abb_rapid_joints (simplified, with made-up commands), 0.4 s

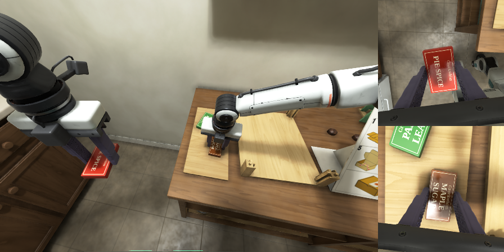R joints 96 24 -120 98 79 -63 94, 490 -115 24, 20 -5 -98, -26 -97 0, 49. L joints 125 58 -112 132 110 -85 70, 324 219 212, 0 0 -100, 0 -100 0, 55. Torso joints 379. Base. Head 0 49. Camera 148 0 535, 66 0 -75, 0 -100 0
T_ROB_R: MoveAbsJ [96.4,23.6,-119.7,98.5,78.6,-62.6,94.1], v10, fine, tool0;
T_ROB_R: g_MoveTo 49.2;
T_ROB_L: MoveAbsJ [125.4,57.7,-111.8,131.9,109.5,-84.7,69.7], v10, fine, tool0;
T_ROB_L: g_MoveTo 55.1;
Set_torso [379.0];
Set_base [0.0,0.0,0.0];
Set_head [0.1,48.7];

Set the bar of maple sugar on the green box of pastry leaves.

T_ROB_R: MoveAbsJ [98.2,20.5,-116.4,89.5,85.4,-66.1,89.5], v150, fine, tool0;
T_ROB_R: g_MoveTo 36.4;
T_ROB_L: MoveAbsJ [125.3,57.7,-111.8,131.8,109.4,-84.6,69.6], v10, fine, tool0;
T_ROB_L: g_MoveTo 41.9;
Set_head [0.2,48.7];
